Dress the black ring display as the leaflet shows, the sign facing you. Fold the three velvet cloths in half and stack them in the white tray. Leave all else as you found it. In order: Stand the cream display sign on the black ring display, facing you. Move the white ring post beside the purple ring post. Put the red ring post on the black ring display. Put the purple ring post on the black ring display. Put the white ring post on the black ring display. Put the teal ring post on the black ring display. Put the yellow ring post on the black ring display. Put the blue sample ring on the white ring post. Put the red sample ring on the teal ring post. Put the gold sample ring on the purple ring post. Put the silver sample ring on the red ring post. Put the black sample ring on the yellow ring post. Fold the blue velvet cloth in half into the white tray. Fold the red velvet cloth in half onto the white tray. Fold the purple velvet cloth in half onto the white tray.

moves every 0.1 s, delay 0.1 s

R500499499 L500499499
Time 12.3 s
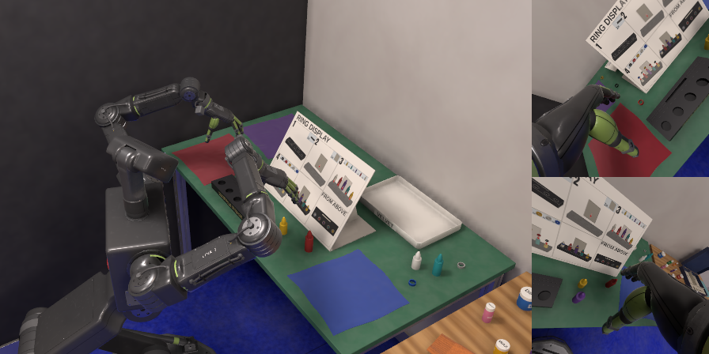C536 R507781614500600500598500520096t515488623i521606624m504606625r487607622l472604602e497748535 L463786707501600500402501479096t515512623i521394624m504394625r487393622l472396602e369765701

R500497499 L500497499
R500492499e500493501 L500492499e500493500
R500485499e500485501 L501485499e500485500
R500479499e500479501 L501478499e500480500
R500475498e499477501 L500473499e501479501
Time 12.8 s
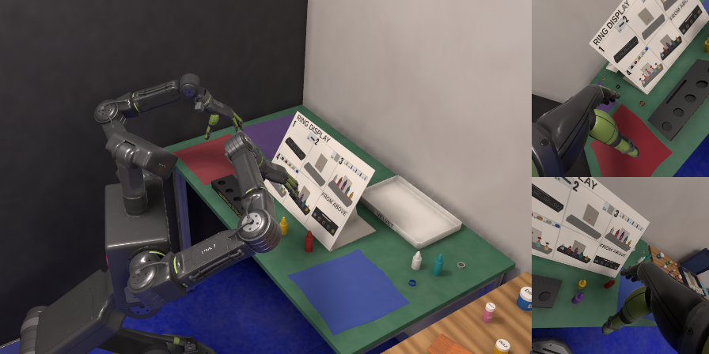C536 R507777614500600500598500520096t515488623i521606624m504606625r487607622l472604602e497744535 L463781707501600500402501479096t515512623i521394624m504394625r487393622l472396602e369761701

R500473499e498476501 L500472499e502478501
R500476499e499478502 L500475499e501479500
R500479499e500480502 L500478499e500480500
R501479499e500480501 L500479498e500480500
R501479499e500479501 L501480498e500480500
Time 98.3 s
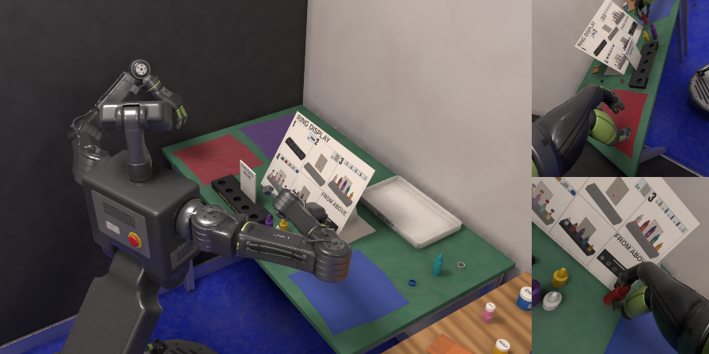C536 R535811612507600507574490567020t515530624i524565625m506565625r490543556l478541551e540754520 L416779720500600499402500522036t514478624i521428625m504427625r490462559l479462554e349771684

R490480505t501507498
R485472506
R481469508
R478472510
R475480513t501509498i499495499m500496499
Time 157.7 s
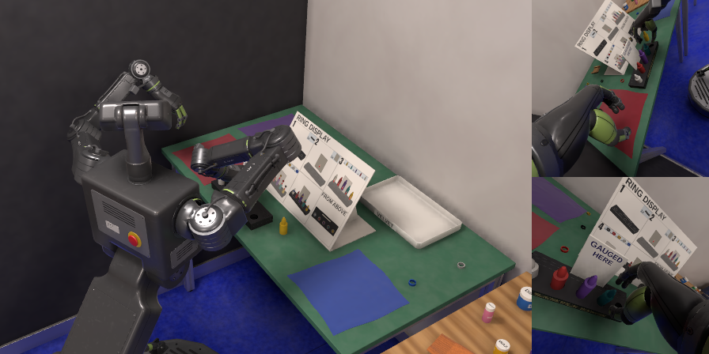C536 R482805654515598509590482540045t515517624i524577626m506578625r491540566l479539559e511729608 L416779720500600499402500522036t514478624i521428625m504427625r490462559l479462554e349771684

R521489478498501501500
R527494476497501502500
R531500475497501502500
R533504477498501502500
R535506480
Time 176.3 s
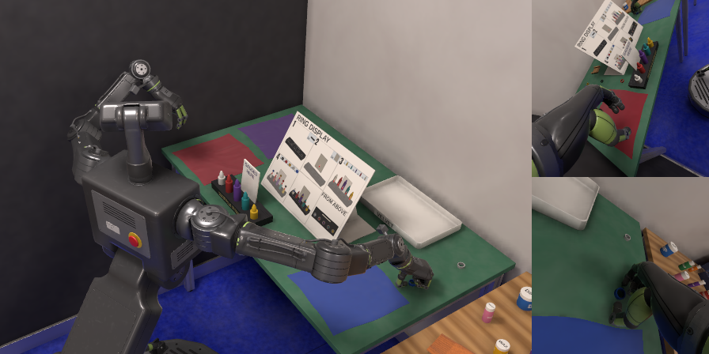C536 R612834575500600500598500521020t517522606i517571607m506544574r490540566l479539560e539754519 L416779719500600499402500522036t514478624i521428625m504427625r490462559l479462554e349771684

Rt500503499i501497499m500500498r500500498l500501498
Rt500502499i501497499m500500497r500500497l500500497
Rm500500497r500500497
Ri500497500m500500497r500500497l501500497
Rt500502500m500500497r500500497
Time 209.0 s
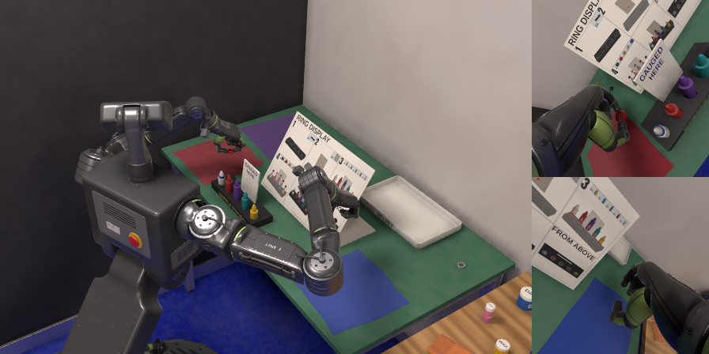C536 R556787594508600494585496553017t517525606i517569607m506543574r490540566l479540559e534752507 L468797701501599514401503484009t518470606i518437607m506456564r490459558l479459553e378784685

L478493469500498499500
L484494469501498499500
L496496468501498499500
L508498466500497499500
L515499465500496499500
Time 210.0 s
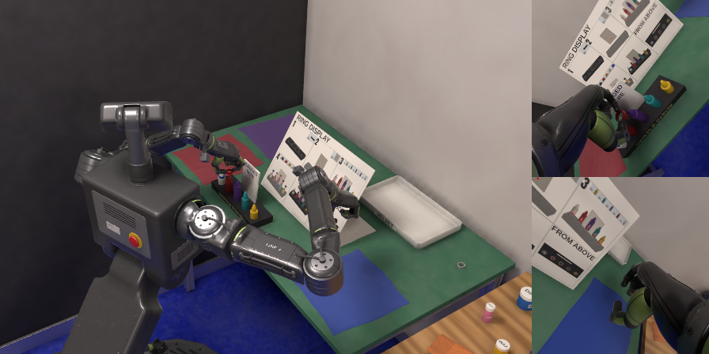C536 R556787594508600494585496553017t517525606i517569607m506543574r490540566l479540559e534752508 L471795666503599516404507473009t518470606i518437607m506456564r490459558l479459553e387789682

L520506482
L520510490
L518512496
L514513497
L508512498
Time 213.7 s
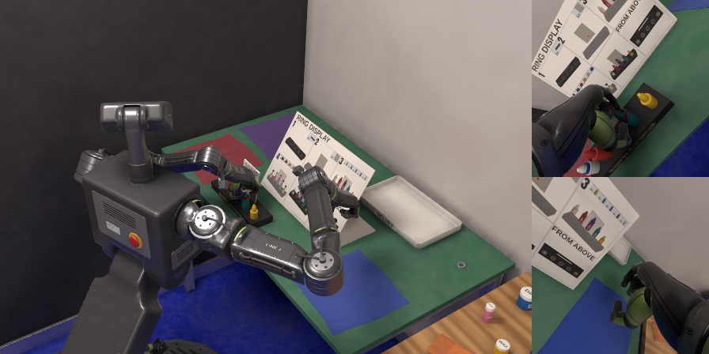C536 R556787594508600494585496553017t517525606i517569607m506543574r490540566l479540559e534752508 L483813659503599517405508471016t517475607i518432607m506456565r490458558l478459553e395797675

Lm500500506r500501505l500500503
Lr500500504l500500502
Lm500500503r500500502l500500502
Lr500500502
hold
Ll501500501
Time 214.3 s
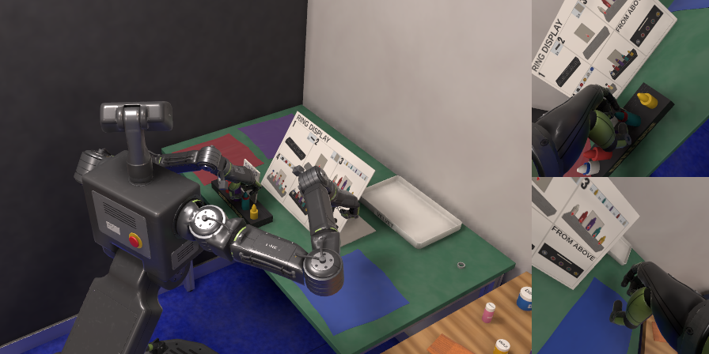C536 R556787594508600494585496553017t517525606i517569607m506543574r490540566l479540559e534752508 L483813659503599517405508471016t517475606i517432608m506456574r490459565l478460558e395797675

Lr500500501
L499496500l500501501
L499493500l500501501
L499489500
L498486500
L498485499
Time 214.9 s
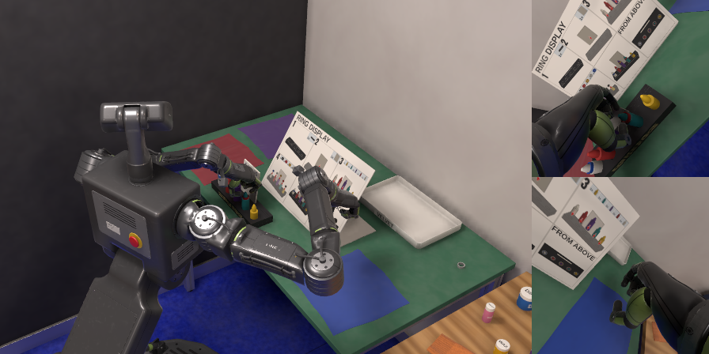C536 R556787594508600494585496553017t517525606i517569607m506543574r490540566l479540559e534752508 L483810659503599517405508471016t517475606i517432608m506456574r490459566l478461559e396796676

L498485499
L495482499
L490479499
L486477498
L484477499500499500500
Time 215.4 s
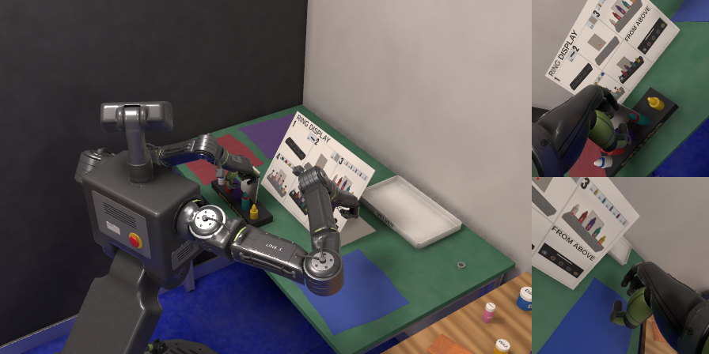C536 R556787594508600494585496553017t517525606i517569607m506543574r490540566l479540559e534752508 L480801659503599517405508471016t517475606i517432608m506456574r490459566l478461559e398792678

L481480506
L478484514500498500500
L474489522499497501500
L473492526499497501500
L472493528499497501500
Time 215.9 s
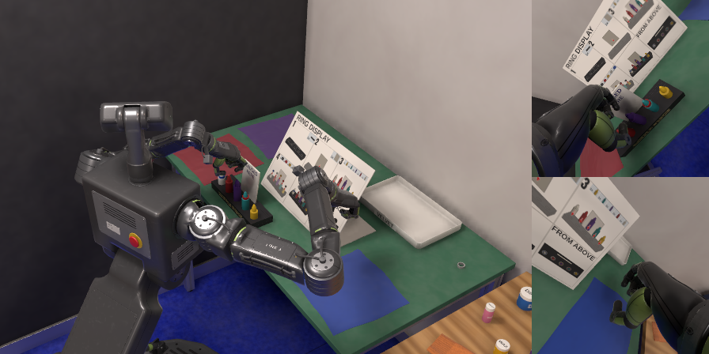C536 R556787594508600495585496553017t517525606i517569607m506543574r490540566l479540559e534752508 L469793665502599516406507468016t517475606i517432608m506456574r490459566l478461559e391788681

L472493527500497501500
L472492527500497501500
L472492528499497501500
L472492529499497500500
L472493528500497500500
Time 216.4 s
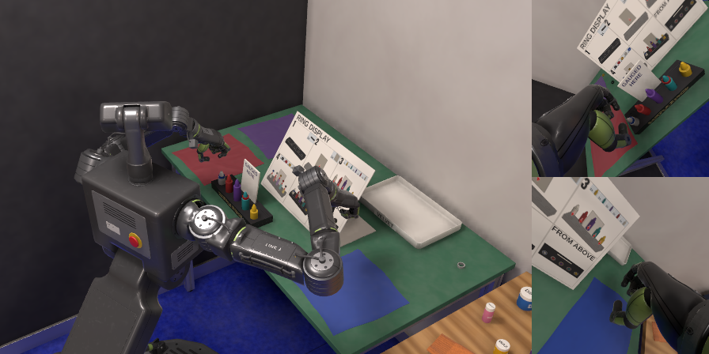C536 R556787594508600495585496553017t517525606i517569607m506543574r490540566l479540559e534752507 L455789680500599515407506462016t517475606i517432608m506456574r490459566l478461559e374786684

L471494527500497501500
L471494527499497501500
L471495527499497501500e467489497
L470497527499497500500e466490494
L469497526499498500500
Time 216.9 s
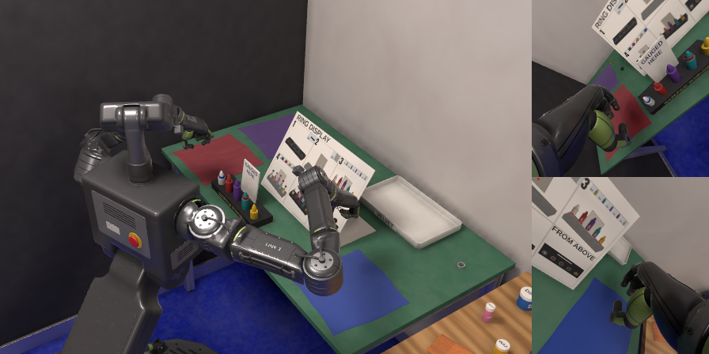C536 R556787594508600495585496553017t517525606i517569607m506543574r490540566l479540559e534752507 L440786695498599514410504458016t517475606i517432608m506456574r490459566l478461559e357781684

L469498526499498500500
L470497526499497500500
L470497527499497501500
L470498527499498501500
L470498526499498500500
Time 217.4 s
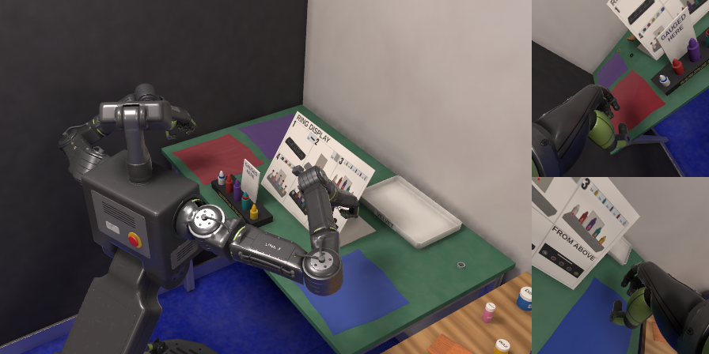C536 R556787594508600494585496553017t517525606i517569607m506543574r490540566l479540559e534751507 L424785709497599512411503454016t517475606i517432608m506456574r490459566l478461559e342777679

L470497526499497500500
L471497525
L476498520500498501500
L483498514
L491499507
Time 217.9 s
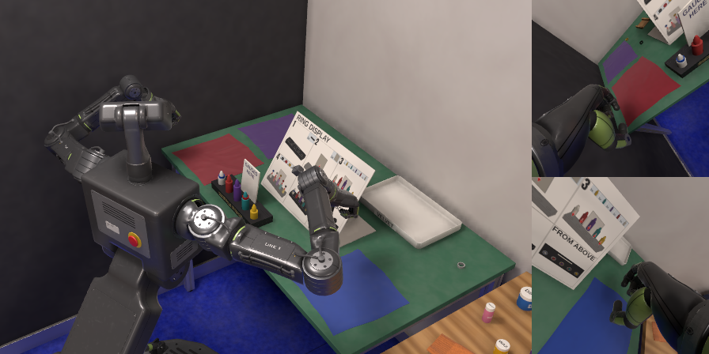C536 R556787594508600494585496553017t517525606i517569607m506543574r490540566l479540559e534751507 L410784722496599510413502450016t517475606i517432608m506456574r490459566l478461559e332773675

hold
hold
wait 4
L500499500
hold
hold
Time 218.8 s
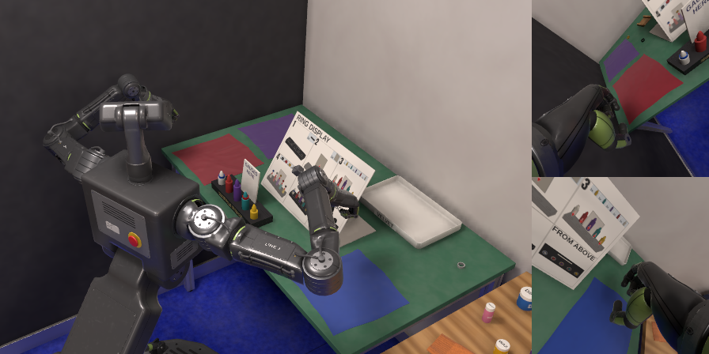C536 R556787594508600494585496553017t517525606i517569607m506543574r490540566l479540559e534751507 L409784723496599510413502450016t517475606i517432608m506456574r490459566l478461559e331772675

hold
B503499497
B512498487
L501500500 B524496474
B536493461
B546490451
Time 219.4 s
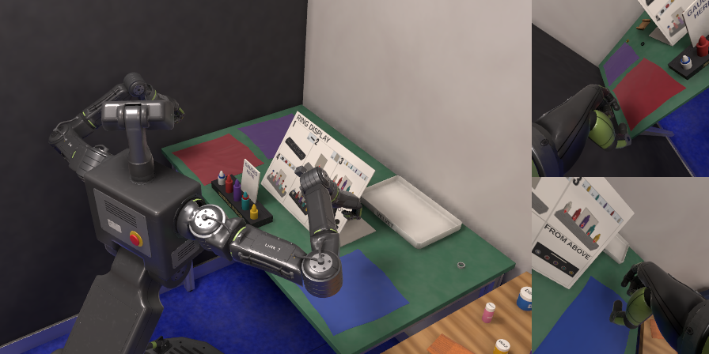C536 R559786591508600495587496550017t517525606i517569607m506543574r490540566l479540559e535751506 L417783726497599511412503453016t517475606i517432608m506456574r490459566l478461559e339772681

B553488444
B556487440
B556487439
B553488442
B548490448
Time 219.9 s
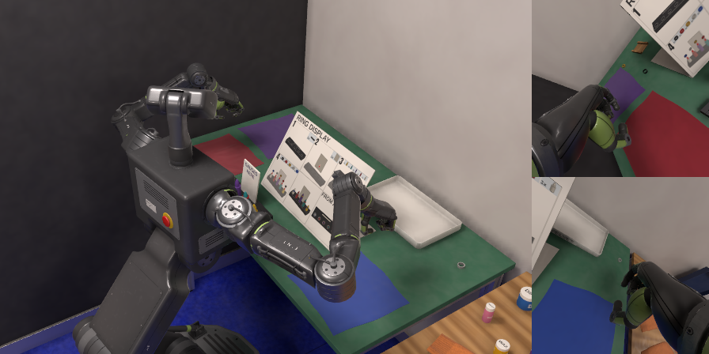C536 R583787580506600492595496531017t517525606i517569607m506543574r490540566l479540559e541751501 L472785741499599511404502473016t517475606i517432608m506456574r490459566l478461559e385772712

B539492457
B529494469
B516497482
hold
hold
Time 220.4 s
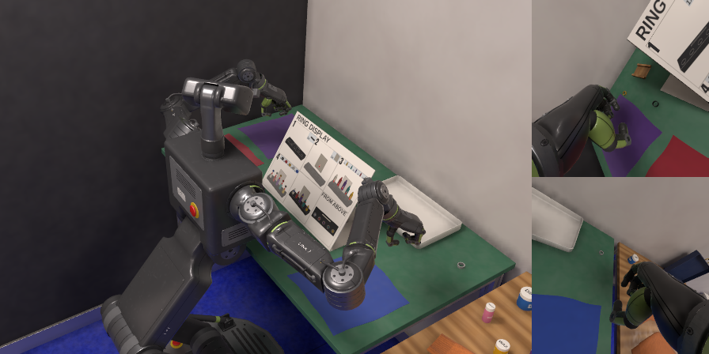C536 R598787568505600492598497517017t517525606i517569607m506543574r490540566l479540559e543752496 L510784743500599511401501486016t517475606i517432608m506456574r490459566l478461559e419772728

hold
hold
hold
hold
hold
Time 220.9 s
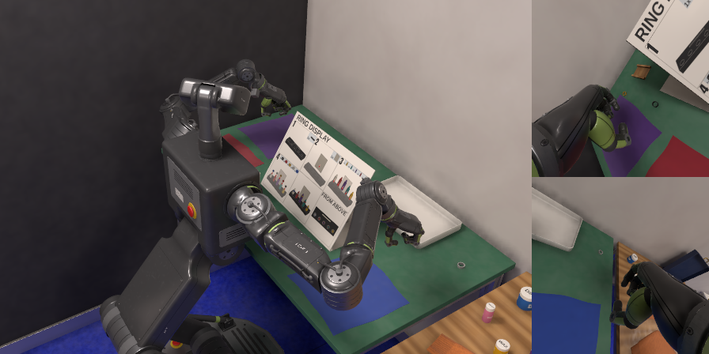C536 R597787568505600492598496517017t517525606i517569607m506543574r490540566l479540559e544751496 L509784743500599511401502486016t517475606i517432608m506456574r490459566l478461559e420772728

hold
R505503502t500498500i499503500 L502502505t500503500i500497500
R513507506500499500500 L507507512501499500500
R522513511499498500500 L513513520501498500500
R529516513499498500500 L517516526501497500500
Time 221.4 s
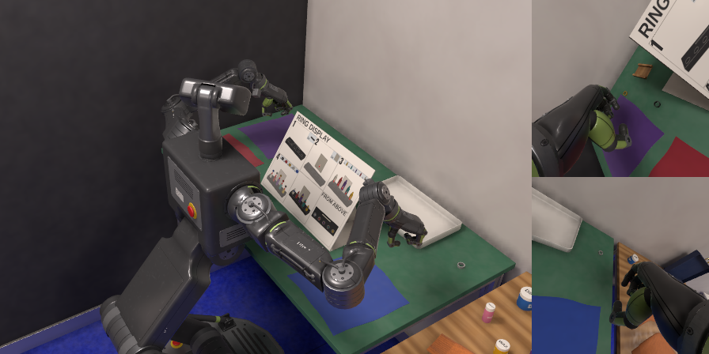C536 R600788569505600492598496518019t517523606i517571607m506543574r490540566l479540559e545751498 L511786746500599512401502486019t517477606i517430608m506456574r490459566l478461559e421773728

R531517514499497500500 L518516528501497500500
R530517514500497500500 L518517527502497500500
R530518514500498500500 L518517526502496500500
R530517513500498500500 L520517522502496500500
R530517513500497499500 L523517517502496500500
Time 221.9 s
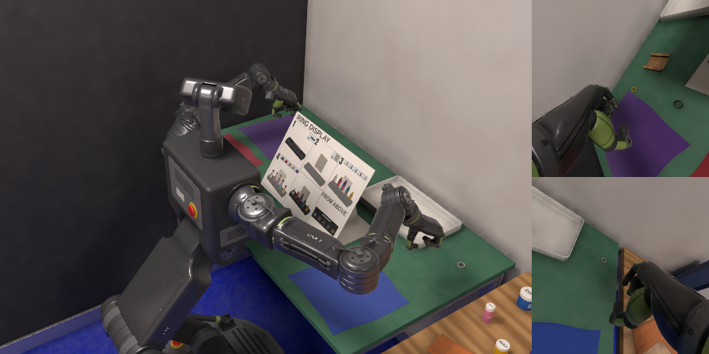C536 R616798577504599490597498522020t517523607i517572607m506543574r490540566l479540559e555748507 L521795760499599513402502480021t517478606i517429608m506456574r490459566l478461559e433778728

R531517514500497499500e517498523 L527519511501494500500
R531517514e517497525 L529519507501493500500
R530516513499498500500 L530519506501494499500
R529517513499497500500 L529520506501494499500
R528516514 L528519505501494500500
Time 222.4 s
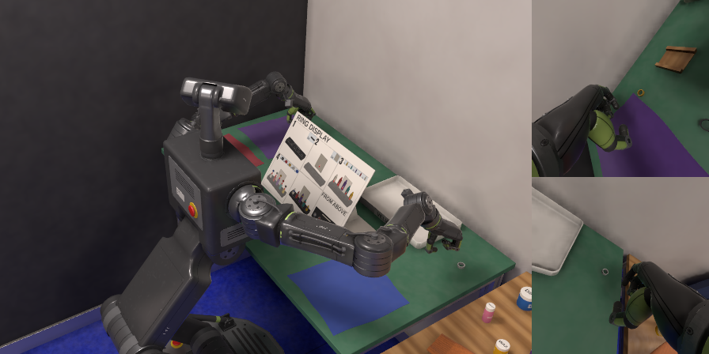C536 R633808584504599489596499527020t517523607i517572607m506543574r490540566l479540559e564748520 L535806767497599513405501470021t517478606i517429608m506456574r490459566l478461559e448782726

R525516512500499499500 L525517501501496500500
R521516509500499499500 L520515498500498499500
R516515507 L516514496500499499500
R513514507 L514513495
R512514506 L514513494
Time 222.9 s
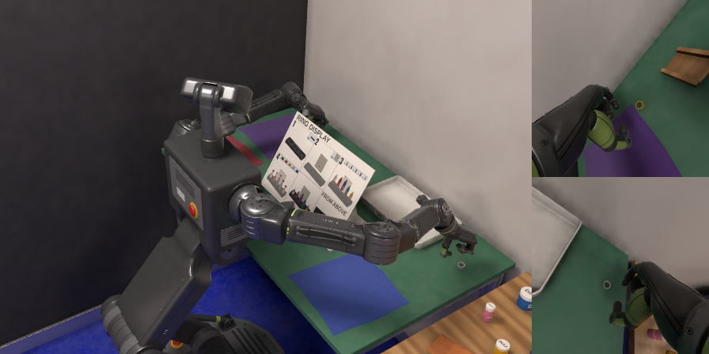C536 R646818590505599488596499529020t517523607i517572607m506543574r490540566l479539559e570751532 L548815768497599513407501464021t517478606i517429608m506456574r490459566l478461559e460784722

R512515506 L514513494
R510512505 L511510495
R506508504 L507507497
R502503501 L503503498
R500500500
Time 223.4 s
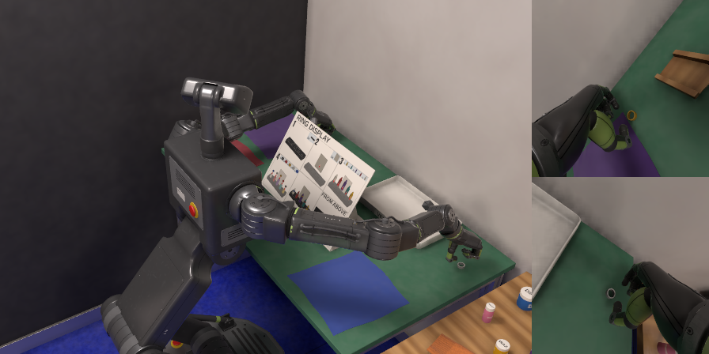C536 R652825593505599488596499529020t517523607i517572607m506543574r490540566l479540559e573755540 L555822765497599513407501464021t517478606i517429608m506456574r490459566l478461559e466785719

hold
hold
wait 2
R498498500
R498498501 L498498500
hold
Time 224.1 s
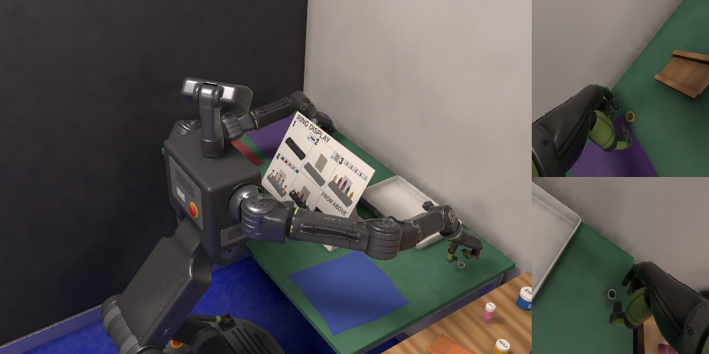C536 R652825593505599489596498529020t517523607i517572607m506543574r490540566l479540559e573755540 L556822765497599513407502464021t517478606i517429608m506456574r490459566l478461559e467785719

hold
L499499500
hold
R499500500 L500501500
R499503500 L500504500
R500507500 L500507500
R501510500 L500511499
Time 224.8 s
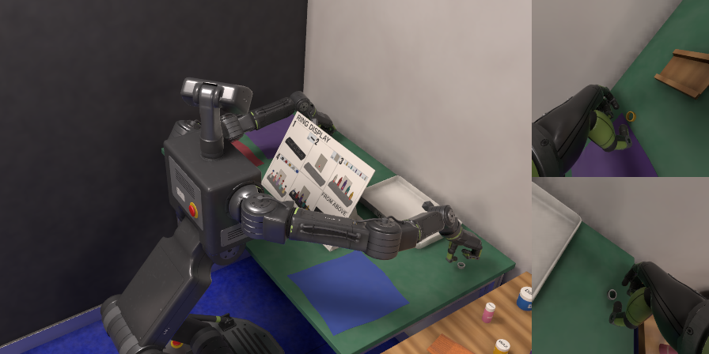C536 R652826593505599489596498529020t517523607i517572607m506543574r490540566l479539559e573756541 L556823766497599513407502464021t517478606i517429608m506456574r490459566l478461559e467786719

R500511500 L501512499
R500510500 L501512500
R500507500 L500509500
R499505499 L499506500
R498504499 L499504500
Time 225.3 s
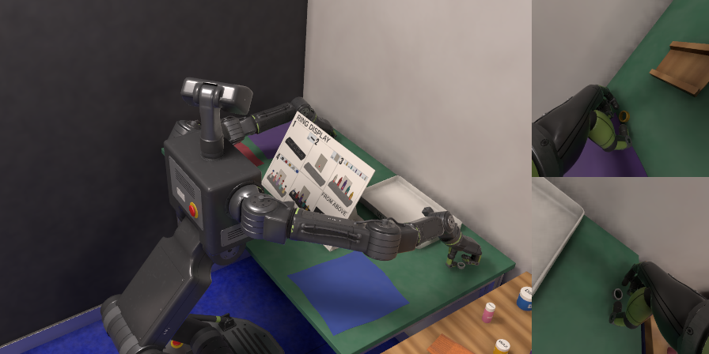C536 R653832593505599489596498529020t517523607i517572607m506543574r490540566l479540559e573758543 L556829766497599513407502464021t517478606i517429608m506456574r490459566l478461559e468787717

R499502500 L499503499
R499501500 L499501499
hold
hold
hold
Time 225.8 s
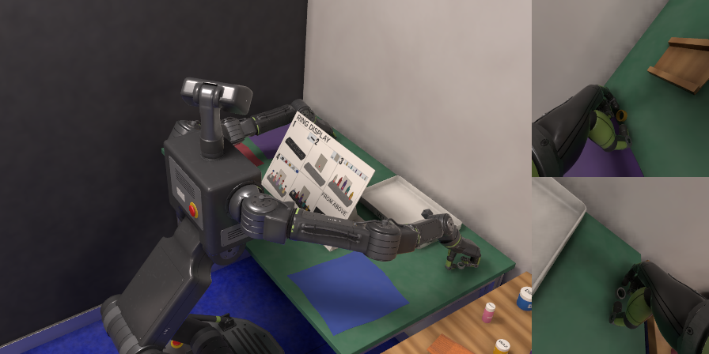C536 R653833593505599489596498529020t517523607i517572607m506543574r490540566l479540559e573759543 L556831766497599513407502464021t517478606i517429608m506456574r490459566l478461559e468788717

L499500499
R499499499 L499501499
R500500499
R500501499 L500501500
R499500500
L499500499i499499500
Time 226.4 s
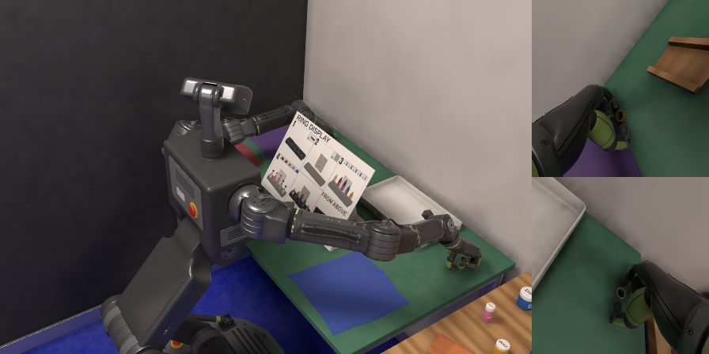C536 R653834593505599489596498529020t517523606i517572607m506543574r490540566l479539559e573759543 L557832766497599513407502464020t517478606i517430607m506456574r490459566l478461559e468788717

Rt500499500
Li499498501
Rt500505500i500495501 Lt500494500i500505501
Rt500510500i501490501 Lt500495500i500500501
Rt500502500i500498500 Lt500497499i501503499m500500498r500500498l501500499
Rt500502499i500497499m500500497r500500497l500500498 Lt500498499i501503499m500500497r500500497l501500497
Rt500501499 Lm500500497
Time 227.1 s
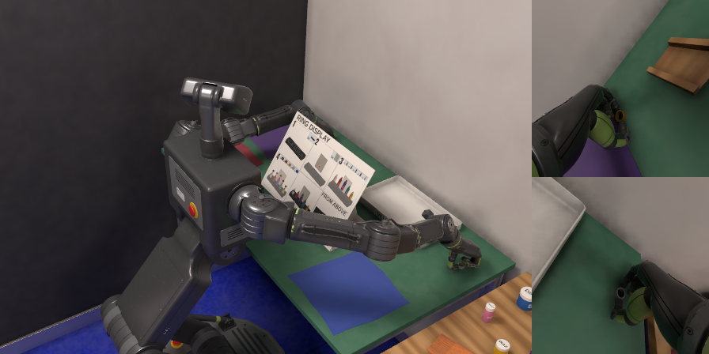C536 R653834593505599489596498529011t517529606i517566608m506543574r490540566l479539559e573759543 L557832766497599513407502464015t517473606i517431607m506456574r490459566l479461559e468788716

Ri500498499m500500497r500500497l501500497 Li500503500m500500497r500500497l500500497
Rt501502499i501497499m500500497r500500497 Lt500498500i500503500m500500497r500500497l500500498
Rt501502500m500500497r500500497l501500498 Lm500500497r500500497l500500498
Rm500500497r500500497l500500498 Lt500498500i500503500m500500497r500500497l500499498
Rt500502500i500498500m500500497l500500498 Lt500498500m500500497l500499498
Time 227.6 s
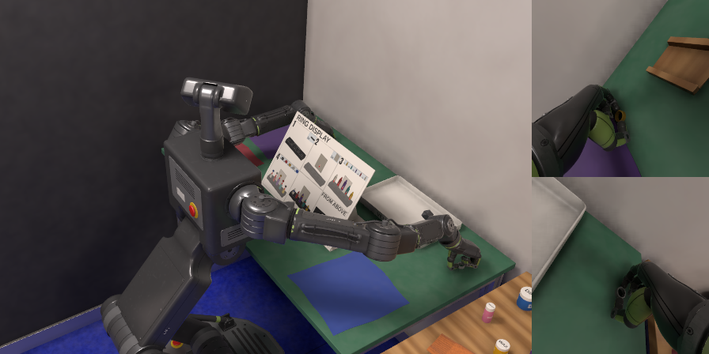C536 R653834593505599489596498529009t517530605i518565606m506544569r490540561l479540556e573760543 L557832765497599513407502464011t517471605i518435607m506456568r490460561l479461555e468788716

Rm500500497r500501498l500501498 Lt500497500i500503500m500500497r500499498
Rt500502500i500497500 Lt501497499m500499498l500499499
Rt500503499m500501498l500501499 Li501503499l500499499
Rr499501499l500501499 Lt501497499r499499499
Ri500497499
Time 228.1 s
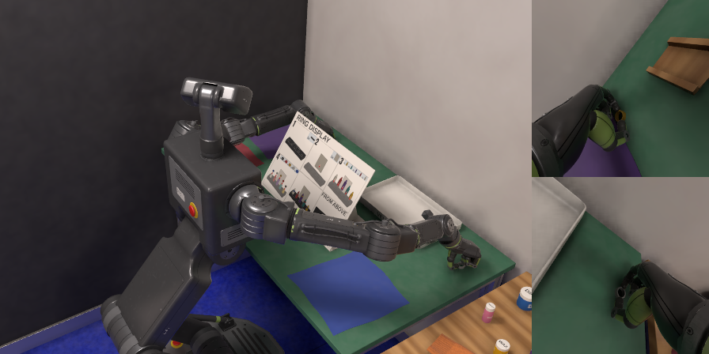C536 R653834593505599489596498529008t517531606i518564607m506544565r490540559l479541553e573759543 L557832765497599513407502464009t518470606i518436607m506455564r490459558l478459553e468788716

Rr500501499 Lt500499500i500502500m500501501r500499500l500500501
Rr500501499 Lm500501502r500500502l501501501
Rt500502500i500498500m500500501r500501500 Lm500501503l501501502
Rm500500502r500500501l500499501
Rr500500502l500499502
R499498499m500499502 L499498500
R499496499 L499496500
